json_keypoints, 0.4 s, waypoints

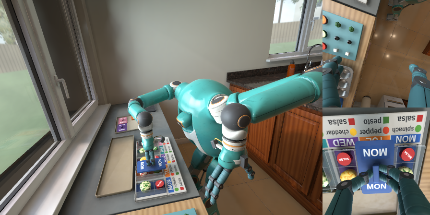R 415 120 82, 0 3 -100, 23 97 3, 9, tips 0 -14 145, 12 12 146, -12 12 146. L 252 483 192, -1 2 -100, -100 -5 1, 126, tips 0 83 141, 12 -82 142, -12 -82 142. Base. Camera 551 765 604, -30 -89 -34, -93 35 -9
{"right": {"points": [414.6, 115.7, 202.2, 411.3, 105.7, 81.8, 418.0, 133.6, 82.7], "thumb": [0.0, -13.7, 144.7], "index": [11.5, 12.3, 146.2], "middle": [-11.5, 11.9, 146.4]}, "left": {"points": [252.9, 480.6, 311.6, 179.2, 479.3, 192.0, 325.1, 486.3, 191.2], "thumb": [0.0, 82.9, 140.8], "index": [11.5, -82.4, 141.6], "middle": [-11.5, -82.3, 141.8]}, "base": [0.0, 0.0, 0.000]}

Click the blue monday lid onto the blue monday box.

{"right": {"points": [434.0, 163.4, 201.9, 431.9, 157.6, 81.7, 436.5, 177.0, 82.3], "thumb": [0.0, 0.9, 138.0], "index": [11.5, 1.3, 142.0], "middle": [-11.5, 0.0, 141.4]}, "left": {"points": [252.7, 480.5, 311.8, 179.0, 479.2, 192.3, 324.9, 486.2, 191.4], "thumb": [0.0, 83.4, 141.3], "index": [11.5, -83.0, 141.4], "middle": [-11.5, -83.0, 141.5]}, "base": [0.1, 0.0, 0.000]}
